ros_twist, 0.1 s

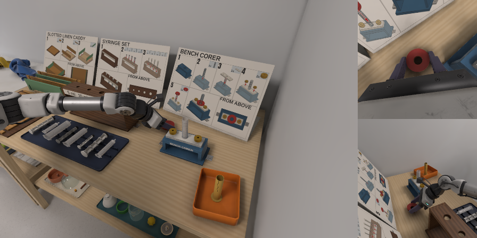R 851 -222 22, 57 -41 -71, -58 -81 0, 57. Base. Camera 272 -501 529, 74 29 -60, 36 -93 -1

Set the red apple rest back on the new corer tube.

twist: {linear: {x: -0.004, y: -0.009, z: 0.176}, angular: {x: -0.01, y: 0.00, z: -0.17}}
gripper: {position: 0.047}
cmd_vel: {linear: {x: 0.000, y: 0.000}, angular: {z: 0.00}}
